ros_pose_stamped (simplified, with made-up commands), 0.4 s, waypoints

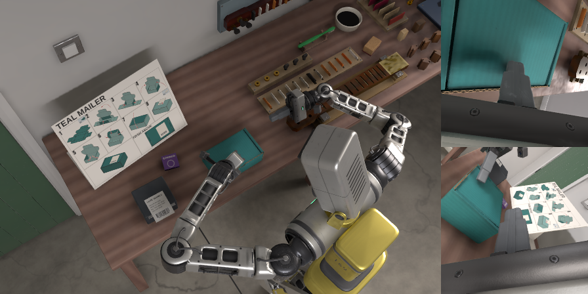R 437 -150 146, 24 97 -4, 38 -6 92, 0. L 427 42 80, 26 -60 -76, -11 -80 59, 0. Base. Camera -59 572 1638, 32 -30 -90, -68 -74 1
right_pose: {position: {x: 0.4368, y: -0.1504, z: 0.1458}, orientation: {x: -0.228, y: -0.684, z: -0.691, w: 0.052}}
right_gripper: {position: 0.0000}
left_pose: {position: {x: 0.4274, y: 0.0422, z: 0.0796}, orientation: {x: 0.938, y: -0.013, z: 0.142, w: 0.315}}
left_gripper: {position: 0.0000}
base: {forward: 0.0000, left: 0.0000, turn_left: 0.000}

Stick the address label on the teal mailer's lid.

right_pose: {position: {x: 0.4371, y: -0.1504, z: 0.1464}, orientation: {x: -0.227, y: -0.684, z: -0.691, w: 0.053}}
right_gripper: {position: 0.0003}
left_pose: {position: {x: 0.4254, y: 0.0970, z: 0.1117}, orientation: {x: 0.924, y: 0.055, z: 0.143, w: 0.350}}
left_gripper: {position: 0.0195}
base: {forward: 0.0002, left: 0.0000, turn_left: 0.000}
